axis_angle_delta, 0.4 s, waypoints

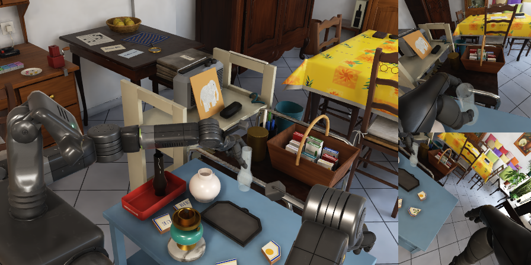R 362 -483 360, 0 0 -100, 100 0 0, 96, tips 15 -12 123, 21 106 124, 4 106 125, -13 107 122, -28 104 102. L 761 -36 161, 26 -44 -86, -86 -51 0, 27, tips 15 -25 124, 24 -67 125, 6 -67 125, -9 -40 60, -21 -39 54. Base. Camera -165 -614 919, 65 55 -51, 65 -76 2

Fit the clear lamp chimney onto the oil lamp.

right position: 0.0 0.0 0.0
left position: -8.0 -0.1 5.9; rotation: 0.04 0.02 -1.00 15.4; gripper: 1.2; thumb: 0.1 -1.3 -0.4; index: -0.1 0.7 -0.2; middle: 0.0 0.6 -0.2; ring: 0.0 -0.1 -0.3; little: 0.0 -0.1 -0.2
base: 0.0 0.0 0.0
